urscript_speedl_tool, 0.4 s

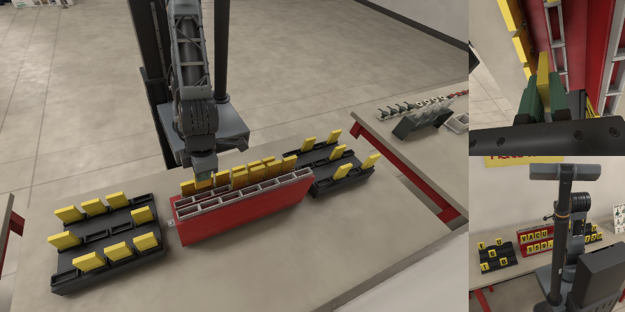R -53 486 354, -1 100 -1, 39 -1 -92, 11. Base. Camera 658, 5 76 65, 100 -6 0

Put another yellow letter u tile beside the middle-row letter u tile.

speedl(in_tool([0.100, 0.044, 0.002, 0.00, 0.00, 0.00]), a=5)
rq_move(255)
set_base([0.000, 0.000, 0.000])
